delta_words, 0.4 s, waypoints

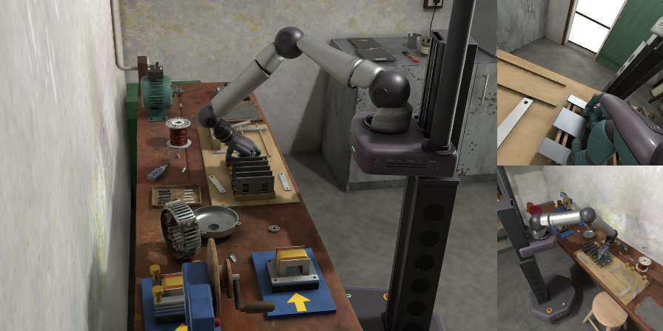R -7 965 1884, -1 97 25, 100 1 3, 28, tips 16 18 106, 16 77 107, 6 44 74, -10 40 66, -21 39 60. Base. Camera 994, 1 46 89, 100 -2 0

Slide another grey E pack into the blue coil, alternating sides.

R down 4 away 1 tipaway 0 close 6t501504500i501495500m500500499r500501499l500500500 B500500500
